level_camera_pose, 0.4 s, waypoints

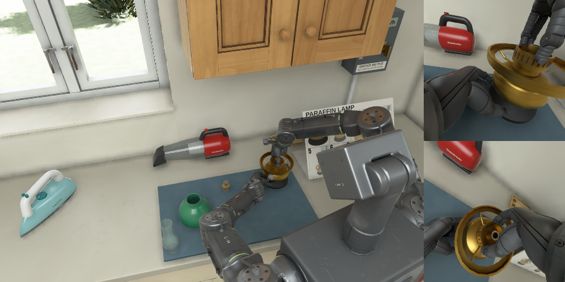R 224 905 961, 0 96 -27, -2 27 96, 51, tips 14 9 105, 21 73 105, 6 74 105, -8 34 49, -18 34 44. L 187 999 941, 67 64 38, 49 1 -87, 33, tips 17 -8 104, 16 -70 105, 6 -37 61, -9 -34 55, -18 -33 49. Base. Camera 1030, -3 63 77, 100 5 0
R556726490500596473498527596051t500500500i500500500m500500500r500500500l500500500 L547750485567564538549501413033t500500500i500500500m500500500r500500500l500500500 B500500500

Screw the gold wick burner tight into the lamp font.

R557727491483597480563526573036t499519497i498486499m499486498r500501499l500501499 L547751485567564538549500413031t496498500i498501500
